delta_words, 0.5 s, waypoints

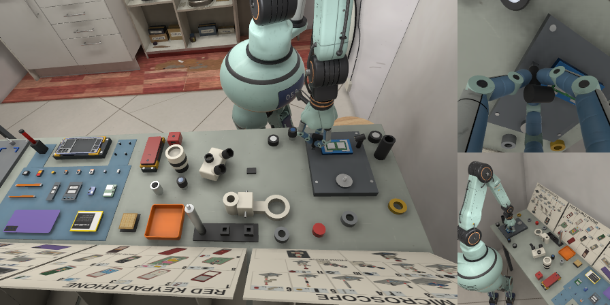R 185 628 510, 2 100 0, 100 -2 -4, 8, tips 0 -11 146, 11 6 146, -11 6 146. Base. Camera 1514, -10 79 61, 99 13 0

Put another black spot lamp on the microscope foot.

R down 8 cw 1 close 8t500512494i486491491m515491491 B500500500
